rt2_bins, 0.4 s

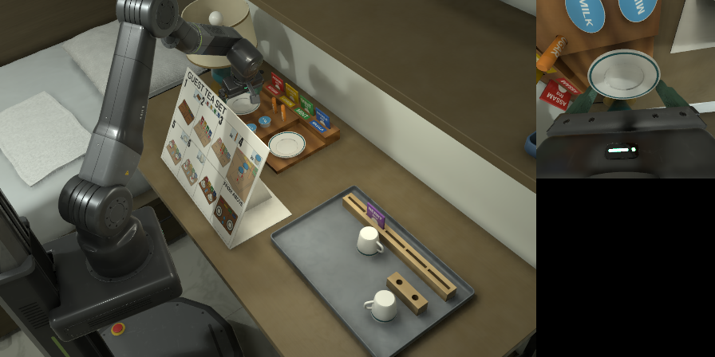R 526 409 79, -5 43 -90, -99 -10 1, 108. Base. Camera 187 -904 1126, 20 66 -72, 92 -38 -10

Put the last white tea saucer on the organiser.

0 139 147 109 129 127 132 26 128 128 128
